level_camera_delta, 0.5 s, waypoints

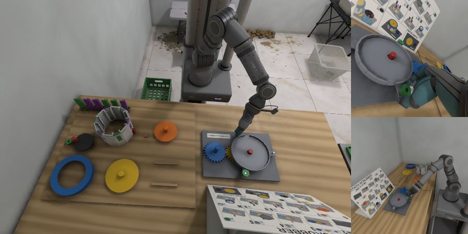R 304 725 373, 0 100 0, -67 0 -74, 20, tips 13 17 105, 13 62 106, 5 36 63. Base. Camera 1621, 0 85 53, 100 0 0

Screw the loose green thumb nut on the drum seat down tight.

R500499500500500501480t503533488i505466486m500500497 B500500500
